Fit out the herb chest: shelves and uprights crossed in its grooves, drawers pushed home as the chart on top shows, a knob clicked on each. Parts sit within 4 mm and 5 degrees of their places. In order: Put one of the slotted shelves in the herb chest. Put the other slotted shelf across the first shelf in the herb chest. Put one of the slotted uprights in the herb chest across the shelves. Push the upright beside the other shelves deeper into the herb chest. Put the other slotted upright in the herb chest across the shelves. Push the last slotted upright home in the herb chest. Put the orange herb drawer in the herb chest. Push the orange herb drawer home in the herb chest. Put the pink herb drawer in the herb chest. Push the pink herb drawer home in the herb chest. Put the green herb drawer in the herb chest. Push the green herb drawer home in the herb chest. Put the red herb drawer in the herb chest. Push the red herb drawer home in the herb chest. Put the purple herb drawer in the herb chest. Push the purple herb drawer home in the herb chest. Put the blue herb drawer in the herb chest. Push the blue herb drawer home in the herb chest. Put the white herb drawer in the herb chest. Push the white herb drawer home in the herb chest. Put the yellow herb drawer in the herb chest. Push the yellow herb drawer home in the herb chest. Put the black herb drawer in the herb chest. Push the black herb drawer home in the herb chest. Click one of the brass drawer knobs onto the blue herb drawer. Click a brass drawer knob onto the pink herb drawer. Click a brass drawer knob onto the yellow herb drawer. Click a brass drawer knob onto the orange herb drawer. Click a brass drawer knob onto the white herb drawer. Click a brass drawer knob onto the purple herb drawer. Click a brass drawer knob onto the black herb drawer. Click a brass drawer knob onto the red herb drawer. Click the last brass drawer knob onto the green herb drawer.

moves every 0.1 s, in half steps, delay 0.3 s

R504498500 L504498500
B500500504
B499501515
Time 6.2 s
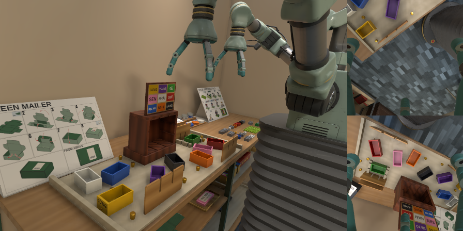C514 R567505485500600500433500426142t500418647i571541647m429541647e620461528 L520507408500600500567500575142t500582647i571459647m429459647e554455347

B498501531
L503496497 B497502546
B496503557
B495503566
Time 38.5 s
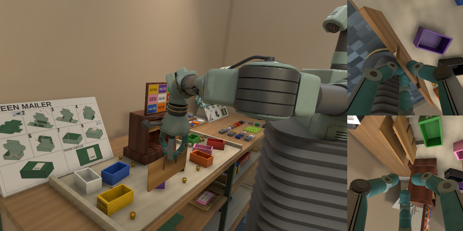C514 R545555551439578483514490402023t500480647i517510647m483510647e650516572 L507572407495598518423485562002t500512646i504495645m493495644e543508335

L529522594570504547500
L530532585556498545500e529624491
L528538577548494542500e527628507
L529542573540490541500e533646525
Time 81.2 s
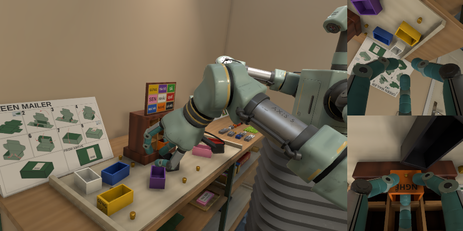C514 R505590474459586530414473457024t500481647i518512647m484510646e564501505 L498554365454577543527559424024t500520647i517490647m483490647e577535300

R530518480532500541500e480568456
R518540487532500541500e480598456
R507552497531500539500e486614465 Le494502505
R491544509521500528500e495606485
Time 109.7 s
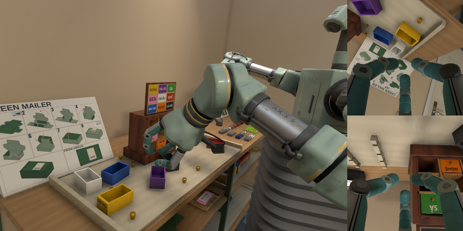C514 R534573497457584533416475452024t500480647i517510647m483510647e583493537 L498554365454577543527559424024t500520647i517490647m483490647e577535300

R641538588478460462500
R636538583485458472500
R624534576489458481500
R597536559494466487500
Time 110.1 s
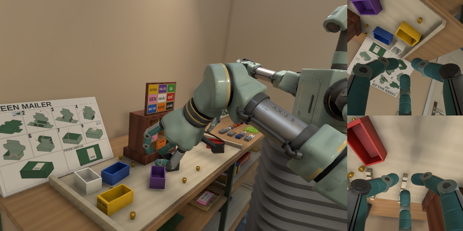C514 R558579511486598510418494443024t500480647i517510647m483510647e607500559 L498554365454577543527559424024t500520647i517490647m483490647e577535300

R563544537497476493500
R532540518
R511526506
hold
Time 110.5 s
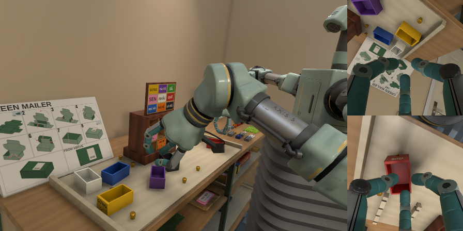C514 R580586524498600500433499426024t500480647i517510647m483510647e631508569 L498554365454577543527559424024t500520647i517490647m483490647e577535300

hold
R503498501
hold
R503500501
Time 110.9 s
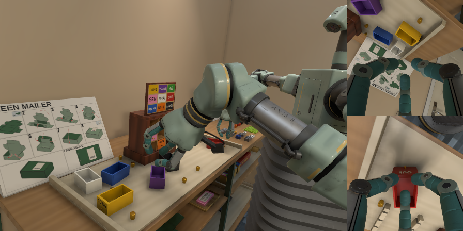C514 R583591526500600500437500422024t500480647i517510647m483510647e635511570 L498554365454577543527559424024t500520647i517490647m483490647e577535300

R502516499
R502534499
R502544499500498500500
R502542499t500505500i496498500m504498500
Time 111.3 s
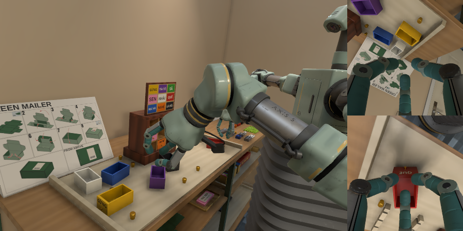C514 R584591527500600500437500422024t500480647i517510647m483510647e635511570 L498554365454577543527559424024t500520647i517490647m483490647e577535300

R502538499t500506500i496497500m505497500
R502532499t500506500i495497500
R502520499t500506500i495497500m505497500
Rt500506500i495497500m505497500
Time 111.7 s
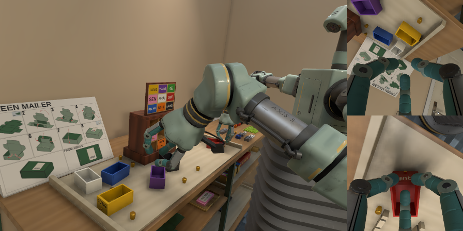C514 R583598526500600500438500422022t500481647i516509647m483510647e633514570 L498554365454577543527559424024t500520647i517490647m483490647e577535300

R503500501t500506500i495497500m501500500
Rt500507499i499500499m500500499
Rt500503499i497499499m504497498
Rt500509494i488493492m516489491
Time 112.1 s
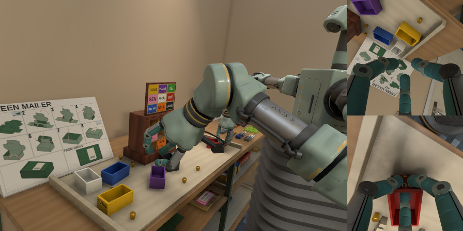C514 R583602526500600500438500422009t500488647i511506647m488507648e632516570 L498554365454577543527559424024t500520647i517490647m483490647e577535300

Rt500516489i478488484m527484482
Rt500522485i473486478m532481475
Ri475488481
Ri475488480m530481476
